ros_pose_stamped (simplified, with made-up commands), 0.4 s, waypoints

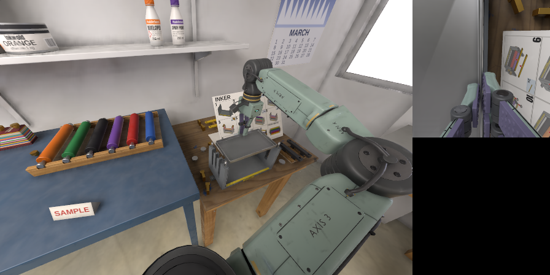R 658 -312 993, -1 0 -100, 99 14 -1, 3. Base. Head -15 39. Camera 238 -23 1355, 74 -21 -64, -27 -96 0
pose: {position: {x: 0.6580, y: -0.3119, z: 0.9927}, orientation: {x: -0.657, y: -0.754, z: 0.004, w: 0.004}}
gripper: {position: 0.0028}
base: {forward: 0.0000, left: 0.0000, turn_left: 0.000}
head: {pan: -0.270, tilt: 0.689}

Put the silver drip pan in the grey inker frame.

pose: {position: {x: 0.6590, y: -0.3116, z: 0.9106}, orientation: {x: -0.657, y: -0.754, z: 0.017, w: 0.015}}
gripper: {position: 0.0002}
base: {forward: -0.0001, left: -0.0003, turn_left: 0.000}
